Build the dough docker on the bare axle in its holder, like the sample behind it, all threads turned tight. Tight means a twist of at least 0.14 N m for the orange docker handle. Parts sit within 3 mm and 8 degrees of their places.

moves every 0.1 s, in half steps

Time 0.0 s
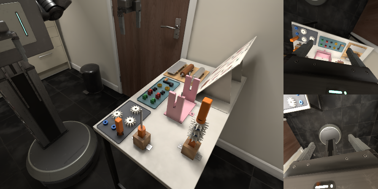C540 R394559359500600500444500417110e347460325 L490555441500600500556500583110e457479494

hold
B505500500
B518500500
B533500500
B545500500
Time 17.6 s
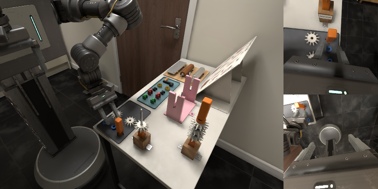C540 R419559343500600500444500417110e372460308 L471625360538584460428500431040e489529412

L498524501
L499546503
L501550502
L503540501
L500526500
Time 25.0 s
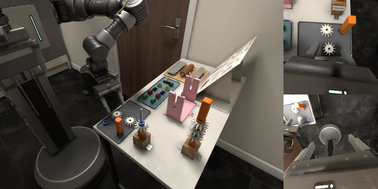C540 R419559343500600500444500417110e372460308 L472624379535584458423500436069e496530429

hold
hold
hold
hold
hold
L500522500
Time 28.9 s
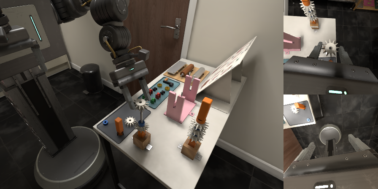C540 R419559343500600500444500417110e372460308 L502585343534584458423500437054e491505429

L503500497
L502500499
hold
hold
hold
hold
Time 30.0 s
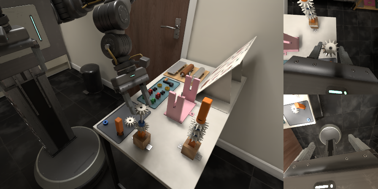C540 R419559343500600500444500417110e372460308 L503591343534584457422500437054e492509428

L501558502e504530489
L501554502e503530488
L500542500
L500526500
L500512500
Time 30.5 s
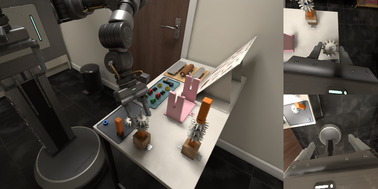C540 R419559343500600500444500417110e372460308 L503604343534584457422500437054e493517426

L498504501
L498502501500500500517
hold
L500500500
hold
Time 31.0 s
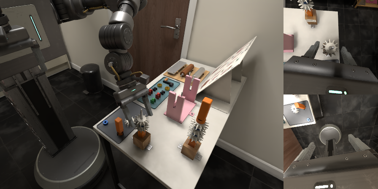C540 R419559343500600500444500417110e372460308 L503604343534584457422500437071e493518426

hold
hold
L483496521
L461496541500500500492
L441506554
L425520557500500500486
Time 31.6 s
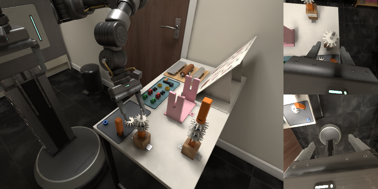C540 R419559343500600500444500417110e372460308 L495604350534584457422500437063e495516429

L418536551e495508483
L416550541502500499493
L415556535
L417554534501500502495
L421550535
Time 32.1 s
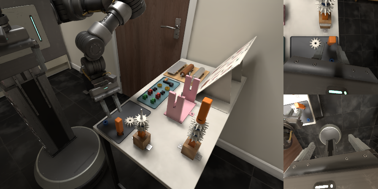C540 R419559343500600500444500417110e371460308 L472617362534584457422500437040e492523420

L429546531
L451532522e470522441
L473518512e479510461
L485510506e488506477
L493506505
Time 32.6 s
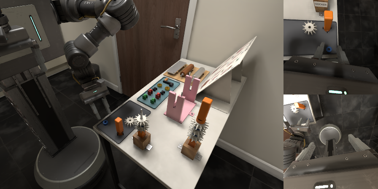C540 R419559343500600500444500417110e372460308 L460624367534584457422500437040e485528407

hold
L500500500
hold
hold
hold
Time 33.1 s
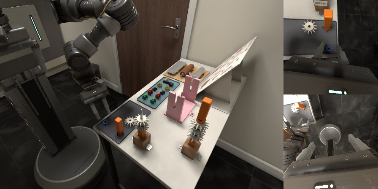C540 R419559343500600500444500417110e372460308 L460625367534584458422500437040e485528407

hold
L501524502
L500546500
L500550500
L500540500
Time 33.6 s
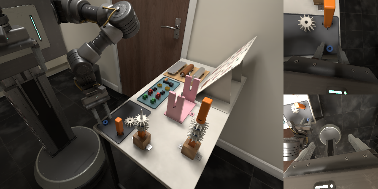C540 R419559343500600500444500417110e372460308 L460633367534584458422500437040e486536408

L500526500
L498512501
L498504501
hold
hold
L500500500500500500478
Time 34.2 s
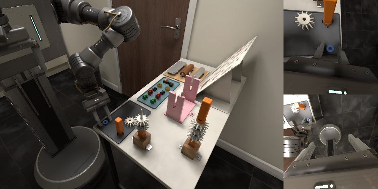C540 R419559343500600500444500417110e372460308 L460636367534584458422500437040e487540409

hold
hold
hold
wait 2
L500498500500500500494
hold
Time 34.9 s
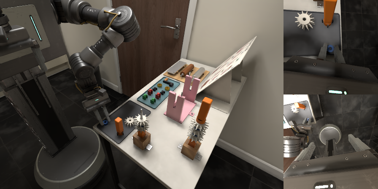C540 R419559343500600500444500417110e372460308 L460636367534584458422500437023e486540409

L500500500
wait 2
L500474500
L505448498e495442489
Re499502498 L525430487e506426513
L545422478
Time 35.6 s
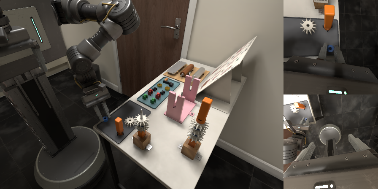C540 R419559343500600500444500417110e371461308 L462627366534584458422500437023e487530409

L560418472
L564424472
L563422470
L561422469
L561422469
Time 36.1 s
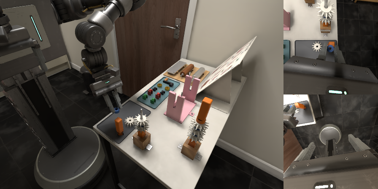C540 R419559343500600500444500417110e372460308 L478607359534584458422500437023e492514425

L561422469e500450535
L563424470e494452527
L564428467
L563448459
L558468453
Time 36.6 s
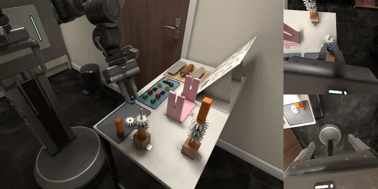C540 R419559343500600500444500417110e372460308 L497586349534584458422500437023e492504431

L540490463
L523500477
L510504489
L505502496
hold
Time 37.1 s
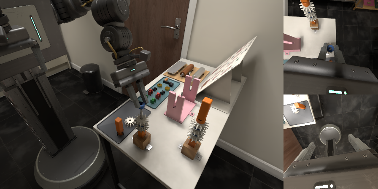C540 R419559343500600500444500417110e372460308 L503585343534584458422500437023e491505428

L499500498
hold
hold
hold
L499510503
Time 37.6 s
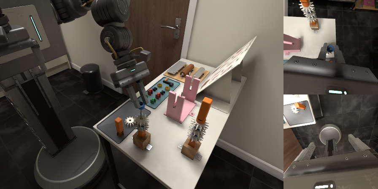C540 R419559343500600500444500417110e372460308 L503585342534584457422500437023e491505428

L499520503
L500528500
L500530500
L500536500
L500542500
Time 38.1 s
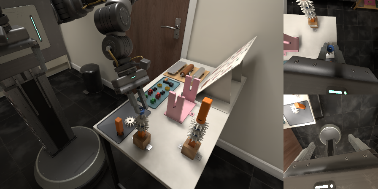C540 R419559343500600500444500417110e372460308 L503593343534584458422500437023e492510427

L500536500
L500526500
L500514500
L500506500
hold
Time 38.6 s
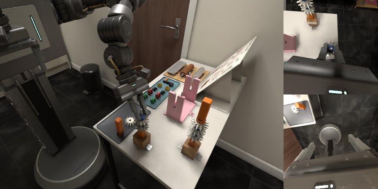C540 R419559343500600500444500417110e372460308 L503599342534584457422500437023e493515426

L498502501500500500515
hold
L500500500
hold
hold
hold
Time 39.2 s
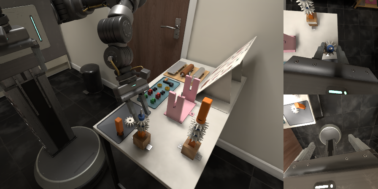C540 R419559343500600500444500417110e372460308 L503599343534584457422500437038e493515426

L483496521500504500500e502484514
L465496544500510500506
L453504562500520500500
L452516569500530500516
L462528563500536500500
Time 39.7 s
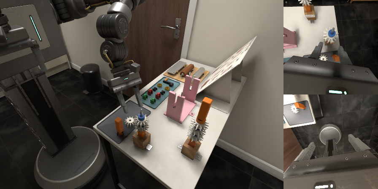C540 R419559343500600500444500417110e372460308 L494600354528584453414500449054e497514438

L473538549500536500507
L484544538501536502500
L490546533501538502508
L492546527500538500500
L495548524500538500500
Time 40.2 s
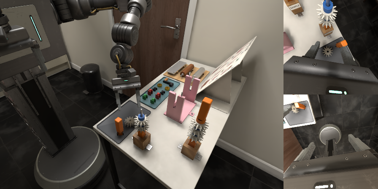C540 R419559343500600500444500417110e372460308 L489612365510584447402500482069e501525455

L495550519500538500500e505536531
L495550513500536500500e503532516
L495540509500528500500e501524508
L497528503500520500503
L498516501500512500500
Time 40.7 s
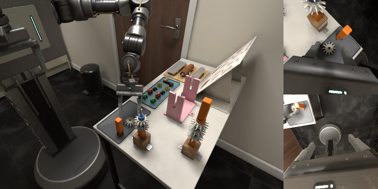C540 R419559343500600500444500417110e372460308 L488623368494584446401500510069e502533459

L498508501500506500500
hold
hold
hold
L500524500500504500500
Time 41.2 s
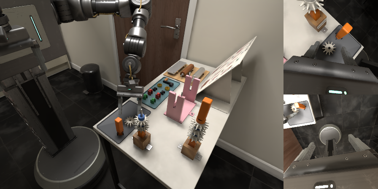C540 R419559343500600500444500417110e372460308 L488625368493584446401500513072e502533459

L500546500500506500500
L498550501
L500540500
L500526500
L500512500
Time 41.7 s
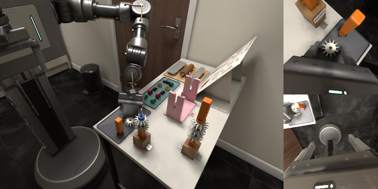C540 R419559343500600500444500417110e372460308 L488635368492584446401500516072e502541457

hold
hold
L498500501500500500477
hold
L500500500
hold
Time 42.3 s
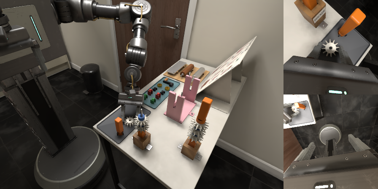C540 R419559343500600500444500417110e372460308 L488636368492584446401500516055e502542457

hold
hold
L500472500500496500494
L502440499500488500500
L504412500500476500500e500438511
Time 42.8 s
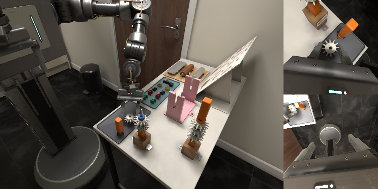C540 R419559343500600500444500417110e372460308 L488627368495584446400500509054e502538458

L504398498500468500500e498424505
L506392493500464500500
L510396487500462500500
L513404475500460500500
L516412462500462500500
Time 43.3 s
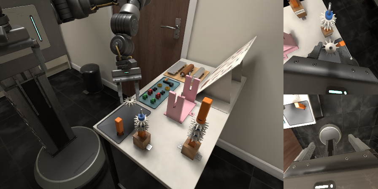C540 R419559343500600500444500417110e372460308 L491600365514584447403500474054e500518456

L521416449500462500500e474422431
L525426437502460499500e470432417
L531444427502460499500e469454409
L538462427500464500500e468472412
L536484443500472500500
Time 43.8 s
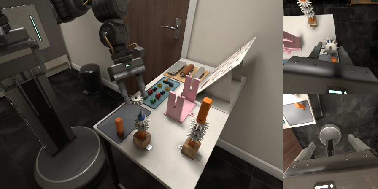C540 R419559343500600500444500417110e372460308 L499584347531584456418500443054e493503435

L529498461499480498500
L517502479497490499500
L509502492500496500500
L504502498500498500500
hold
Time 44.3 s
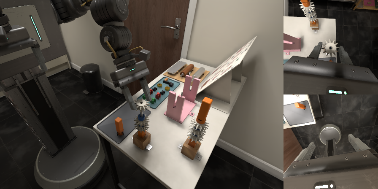C540 R419559343500600500444500417110e372460308 L503585343534584458422500437054e490504428

hold
hold
hold
L498508501
L498518501
L500526500
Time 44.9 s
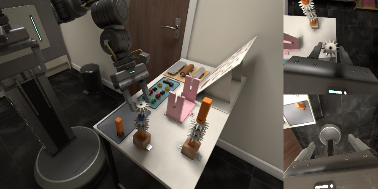C540 R419559343500600500444500417110e372460308 L502588343534584458422500437054e491505428

L500526500
L500528500
L500526500
L500522500
L500518500
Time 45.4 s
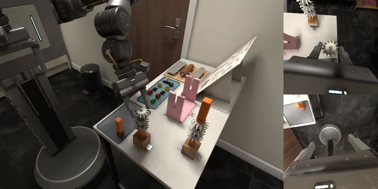C540 R419559343500600500444500417110e372460308 L503595343534584458422500437054e492510427

L500512500
L500506500
hold
L500500500500500500517
hold
hold
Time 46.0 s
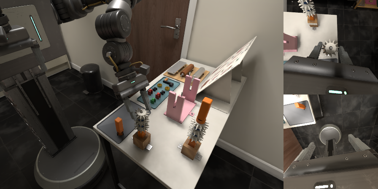C540 R419559343500600500444500417110e372460308 L503596343534584458422500437060e492511426

hold
hold
hold
L488478518501482502500
L477458536502462505495
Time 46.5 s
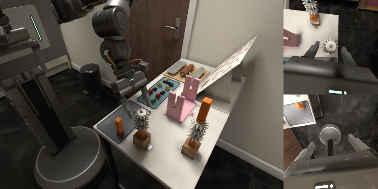C540 R419559343500600500444500417110e372460308 L501593345537585461428499430071e492510426

L467450543502440510500e466446467
L462458543501420513490e456448449
L465478535498410516500e443448435
L471500524494410516497e441458436
L477514517492410517500e447476440
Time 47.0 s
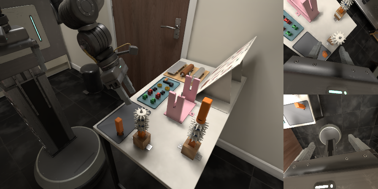C540 R419559343500600500444500417110e372460308 L492587354543590490495491401058e480497414

L479524511491410515496e459494446
L477528508489412516500e468508453
L474530505489414516496e479516463
L474528505489412516500e492528473
L476528504489412516497e496524482
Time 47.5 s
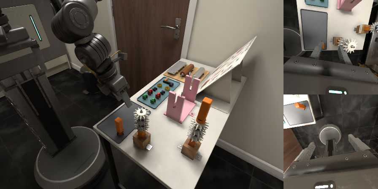C540 R419559343500600500444500417110e372460308 L486595356527595512572488432047e473499402

L475530502488412516500e505526491
L474528501487412515496e516530502
L472528501487412515500e521528508
L476528500489414514500e527530517
L481530497487414510500
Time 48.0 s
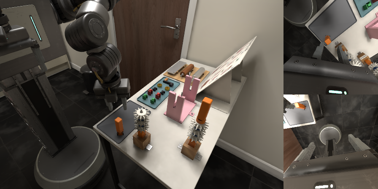C540 R419559343500600500444500417110e372460308 L479603356503599513600496508043e477507403

L486532498485412506500
L493532499487412499500
L499530498487416495500
L498524496489434494500e520526522
L500516496491456495500
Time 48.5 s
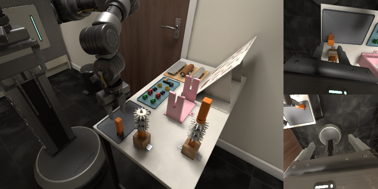C540 R419559343500600500444500417110e372460308 L478610355499600501570500572043e486518410

L499508498497476497500
L500504500499488498500
hold
hold
hold
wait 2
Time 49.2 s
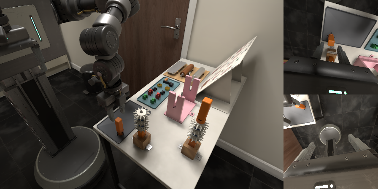C540 R419559343500600500444500417110e372460308 L478611355500600500563499577043e486520411

L499526503500498500500
L499556503
L499574503
L500578500
L500562500
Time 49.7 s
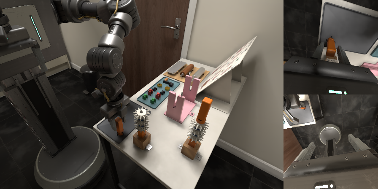C540 R419559343500600500444500417110e372460308 L478628356500600501563499578043e487530410

L500542500
L500522500
L500510500
hold
hold
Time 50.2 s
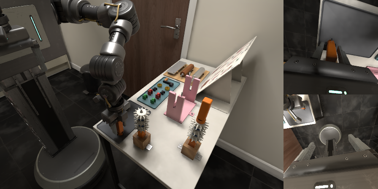C540 R419559343500600500444500417110e372460308 L478632355500600500563499578043e486535409

L498500501498498501475
hold
L500500500500500500500
hold
hold
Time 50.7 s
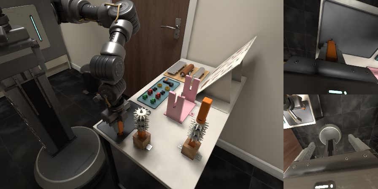C540 R419559343500600500444500417110e372460308 L478632355500600500562500578024e487535409

hold
L500500500500500500494
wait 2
L500476500e501478502
L500450500e502458505
L500426500e501446508
L500412500e500438511
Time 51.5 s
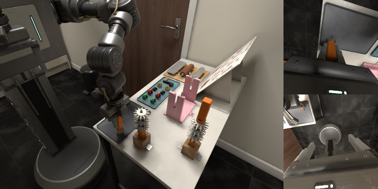C540 R419559343500600500444500417110e372460308 L478623355500600500562500578024e487528410

L505400498
L515396494
L526396489e484428503
L536398482e472418495
L547404477e466428487
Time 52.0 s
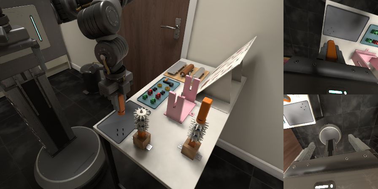C540 R419559343500600500444500417110e372460308 L483595353500600500562500578024e484508412

L555412471e462446478
L565436469e460470463
L570460465
L555484471
L534500483
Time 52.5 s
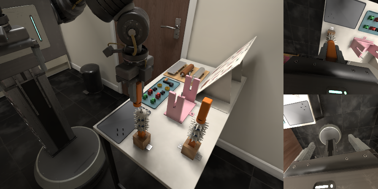C540 R419559343500600500444500417110e372460308 L499580345500600500562500578024e473502401

L516504493
L508502499
hold
hold
hold
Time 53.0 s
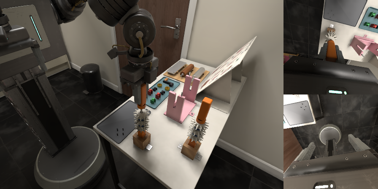C540 R419559343500600500444500417110e372460308 L502580344500600500562500578024e472503399

hold
hold
L500510500
L500520500
L500524500
L500522500
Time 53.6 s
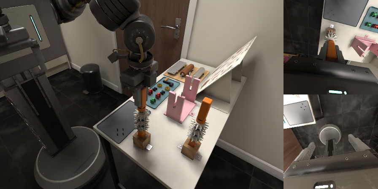C540 R419559343500600500444500417110e372460308 L502583344500600500562500578024e473506399

L500514500
L500506500
hold
hold
hold
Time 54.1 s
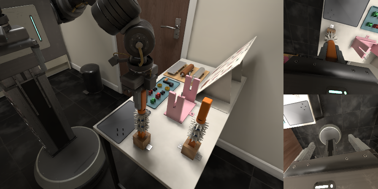C540 R419559343500600500444500417110e372460308 L502586344500600500562500578024e473507399

L500502500500528500506
L500500500500558500500
L500500500500580500500
L500500500500596500500
L500500500500604500500e496488502
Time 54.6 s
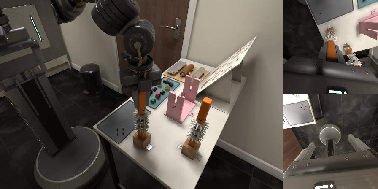C540 R419559343500600500444500417110e372460308 L502586344500600500597500523024e473504400

L500500500500606500500e500500500
L500500500500606500500e502504499
L500500500500604500500
L500500500500606500500e500498500
L500500500500606500500e502504499
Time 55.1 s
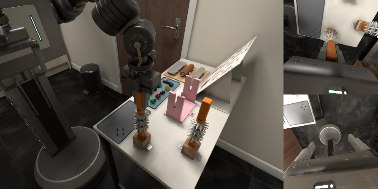C540 R419559343500600500444500417110e372460308 L502586344500600500579500439024e473503400

L499500498500604500500e500502500
L499500498500604500500e498498501
L500500500499606498500e503500501
L500500500500606500500
L500500500500606500500e501500502
